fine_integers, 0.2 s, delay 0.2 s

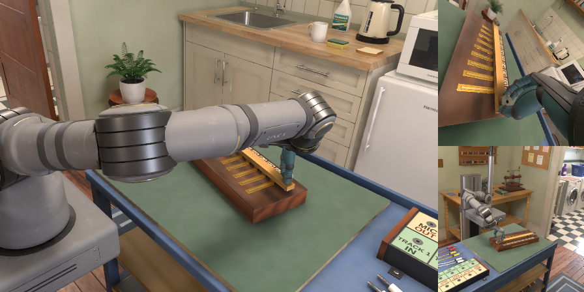R 520 -217 95, -1 -1 -100, 79 61 -2, 18, tips 13 22 105, 21 52 105, 6 54 105. Base. Camera -71 -576 540, 63 60 -49, 71 -70 5
52006,-21721,9483,-13850,-28132,247,1847,1346,2173,10462,2120,5159,10545,572,5401,10526,0,0,0

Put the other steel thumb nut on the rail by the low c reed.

51920,-21778,9015,-25825,-17792,165,238,1493,3777,10040,1871,4121,10158,534,4768,10317,5,-14,-3
